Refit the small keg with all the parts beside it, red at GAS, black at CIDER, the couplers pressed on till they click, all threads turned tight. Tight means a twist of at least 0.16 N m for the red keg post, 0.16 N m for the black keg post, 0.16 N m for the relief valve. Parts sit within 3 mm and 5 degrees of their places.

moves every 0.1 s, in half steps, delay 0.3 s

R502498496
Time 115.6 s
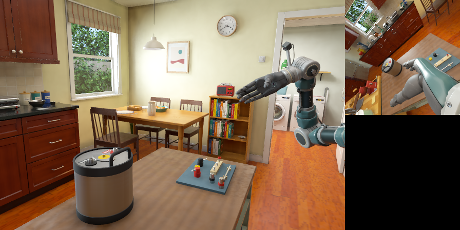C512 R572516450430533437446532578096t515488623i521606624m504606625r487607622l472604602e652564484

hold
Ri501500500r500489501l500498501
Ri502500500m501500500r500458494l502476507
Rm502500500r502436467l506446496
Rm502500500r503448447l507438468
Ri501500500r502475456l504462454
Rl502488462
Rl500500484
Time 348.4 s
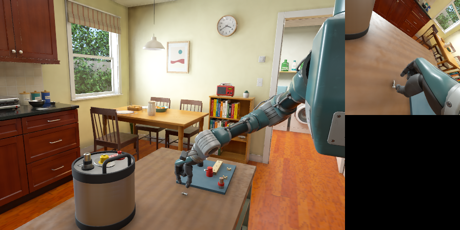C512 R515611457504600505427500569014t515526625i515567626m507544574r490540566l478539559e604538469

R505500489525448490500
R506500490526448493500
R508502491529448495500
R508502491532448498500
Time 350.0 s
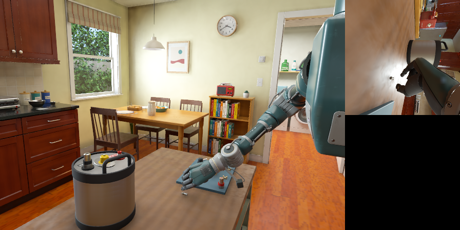C512 R519615455445568548434500425013t515527625i515566626m507544574r490540566l478539559e619528472

R494500494501486503500
R499502494503486502500e547572440
R507500504504484500500e545568436
R509502508504480500500
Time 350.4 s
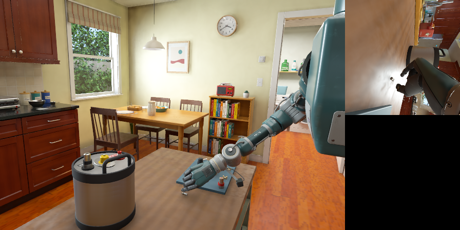C512 R518615454438566542444499417013t515527625i515566626m507544574r490540566l478539559e625533468

R504504505502480504500
R499508502501486503500
R498508499500492500500
hold
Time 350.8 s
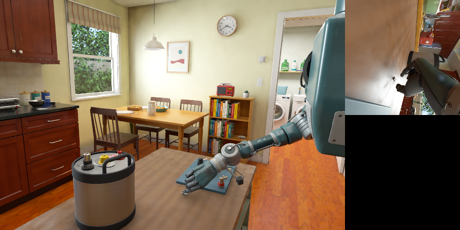C512 R519616455432565534456501410013t515527625i515566626m507544574r490540566l478539559e634546456

R499500497
hold
hold
hold
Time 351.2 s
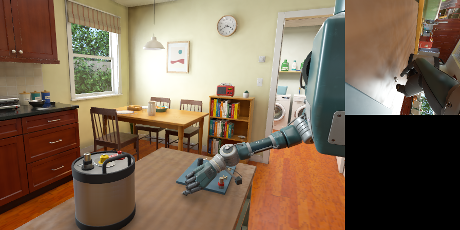C512 R519618455430564530460500408013t515527625i515566626m507544574r490540566l478539559e633550454

R499500497
R499504497503498499500
R499508494503496499500
R499508497
R501508498
R501506498
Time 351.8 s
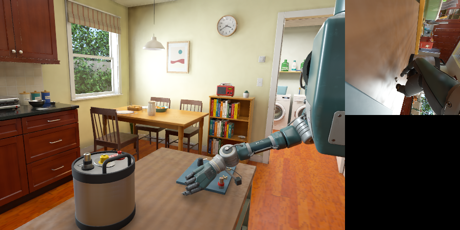C512 R519619455430564530461501408013t515527625i515566626m507544574r490540566l478539559e633550454

R500506496
R500504496
R499504497
R501504498
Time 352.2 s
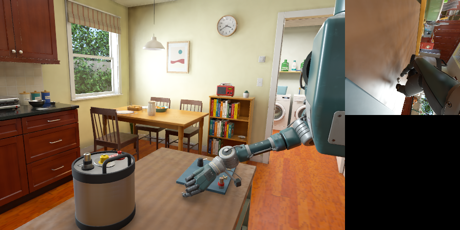C512 R519621455429564530462501408013t515527625i515566626m507544574r490540566l478539559e632551453

R501498498
hold
hold
hold
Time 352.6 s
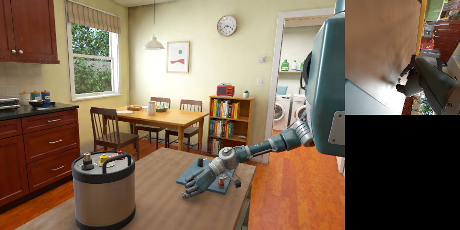C512 R519621455429564530462501408013t515527625i515566626m507544574r490540566l478539559e632552452

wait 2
Rt500501500i500498500
Rt500505500i500494500
hold
Rt500505500i501494500
Rt500505500i501494500
Rt500505500i501494500
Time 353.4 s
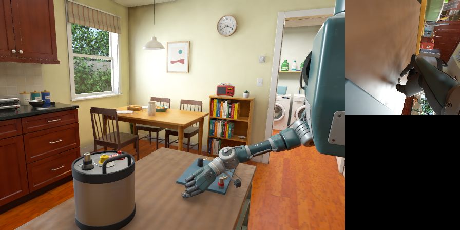C512 R519621455429564530462501408011t515528625i515564626m507544574r490540566l478539559e632552452

Rt500505500i501493500
Rt500505500i501493499
Rt501504499i501494498r500500499l500500499
Rt501504498m500500498r500500498l500500498
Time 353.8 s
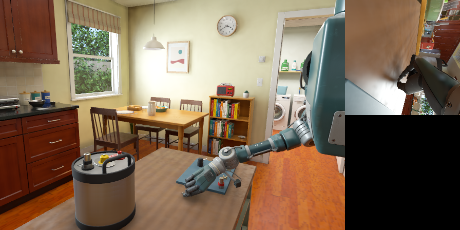C512 R519621455429564530462501408001t515535625i516557626m507544574r490540566l478539559e632552452

Rm500500497r500500497
Rm500500497l501500498
hold
Rm500500498r500501498l500501498
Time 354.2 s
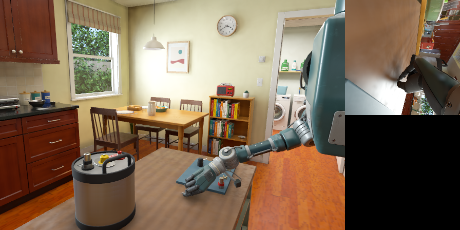C512 R519621455429564530462501408000t515535625i516555626m507544574r490540565l478539559e632552452

hold
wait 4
R501494498
R502484497
R500478496
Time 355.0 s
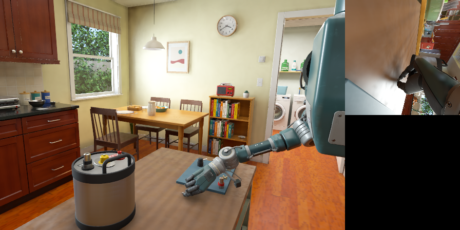C512 R519621455429564530462501408000t515535624i516556626m507544569r490541561l478540556e632552452

R499478497
R498478499
R499478497t500500501i500499501m499500505r500499505l501499504
R499484497t500502501
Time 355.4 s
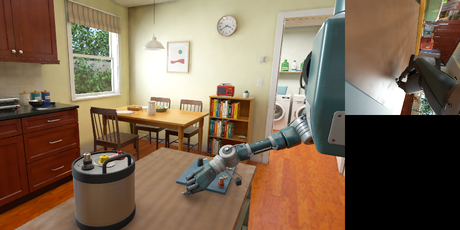C512 R519619454430564530462501408000t516538624i517552625m507544569r490541561l478540556e633550454

hold
Rt500505500m500500501
Rt500502499i500498499
R501502498500502500500t500499499i500501500
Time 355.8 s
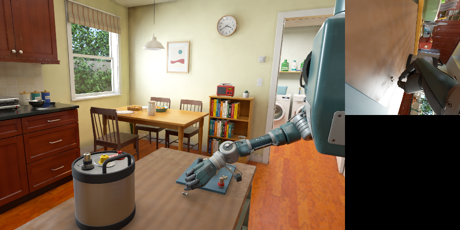C512 R519615455430564530462502408000t515538624i517552626m506544573r490540565l479539559e633547456

R502506501500506500500t500494499i499506500
R500512500t500491500i499511500
R499514497i499510500
R500512496i499507500
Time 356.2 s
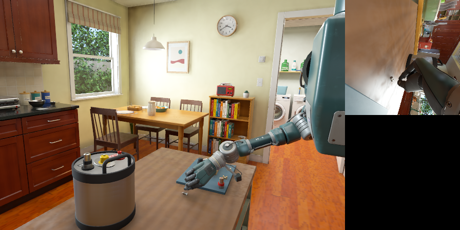C512 R519615455430564530461501408000t515539624i517552626m506544574r490540566l479539559e633547456

R501512498t500498500
R501512498
R499510497
R501510498
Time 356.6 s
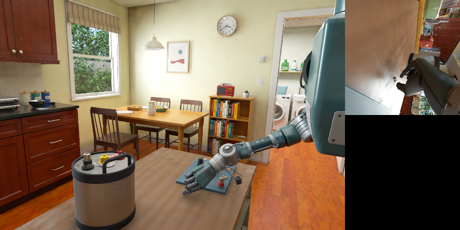C512 R519618455430564532460501409007t515531624i516562626m506544574r490540566l479539559e633549454

R501508498
hold
R500502496
hold
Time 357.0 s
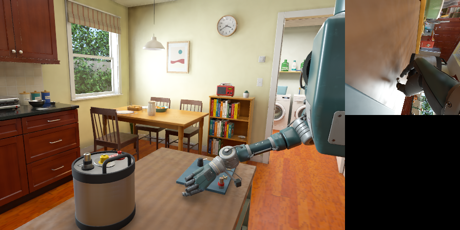C512 R519621455430564532460501409008t515530624i515563626m506544574r490540566l479539559e632551453

hold
R501500498
hold
Ri500501500
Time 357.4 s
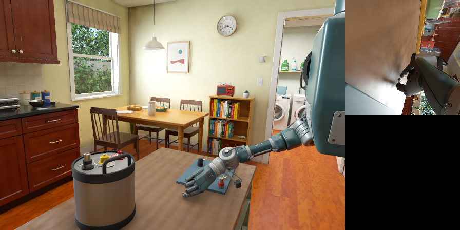C512 R519621455430564532460501409008t515530624i515563625m506544574r490540566l479539559e632552452

hold
Ri500501500
hold
Rt500499500
R500500496502500504500
R500502496505500508500t500501500i500499500
R502502497505500510500t500504500i500496500
R501502498505500510500
R501502498503500507500t500504500i501495500
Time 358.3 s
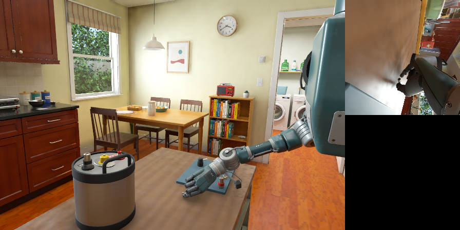C512 R519622455429562532460501409009t515530624i515563625m506544574r490540566l479539559e632552452

Rt500504500i501494500
Rt500504500i501494500
Rt500504500i501492499
Rt500504500i501491499
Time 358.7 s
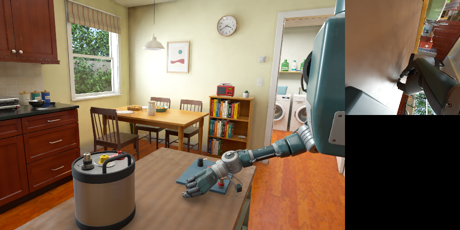C512 R519622455425557534460501409003t515534624i515561626m506544574r490540566l479539559e634556447

Rt500501500i501494499
Rt500503499i501493498m500500499r500500498l500500499
R500500500m500500497r500500497l500500498
Rt502505498i501497498l500500497
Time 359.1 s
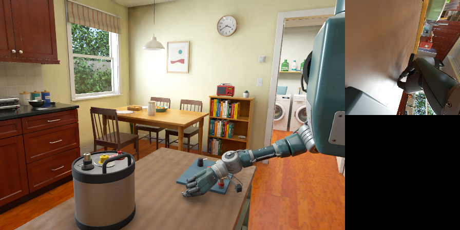C512 R519622455425557534460501408000t515537625i516558627m506544574r490540566l479539559e634556447

Ri500498498m500500497r500501498
hold
hold
R498498499
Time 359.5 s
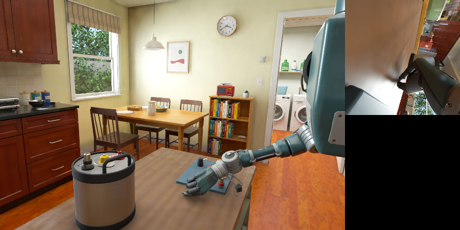C512 R519622455425557534460501409000t514534625i516554626m506544571r491540563l479539557e634556447

R499494497i501496499m500500499r499500499l500501499
R501490498
R501486498
R499482497
